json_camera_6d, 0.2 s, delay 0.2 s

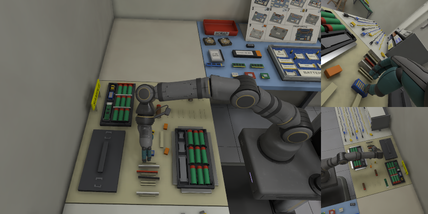R -48 168 811, -5 76 65, -4 65 -76, 22, tips 13 22 105, 20 56 105, 6 56 105. Base. Camera 1558, 4 -64 -76
{"arm": {"position": [-0.048, 0.168, 0.811], "rotation": [0.998, 0.065, 0.000, -0.042, 0.649, -0.759], "gripper": 0.022, "thumb": [0.013, 0.022, 0.105], "index": [0.020, 0.056, 0.105], "middle": [0.006, 0.056, 0.105]}, "base": [0.000, 0.000, 0.000]}

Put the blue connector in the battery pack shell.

{"arm": {"position": [-0.035, 0.169, 0.810], "rotation": [0.998, 0.062, -0.001, -0.041, 0.649, -0.760], "gripper": 0.022, "thumb": [0.013, 0.022, 0.105], "index": [0.020, 0.056, 0.105], "middle": [0.006, 0.056, 0.105]}, "base": [0.000, 0.000, 0.001]}
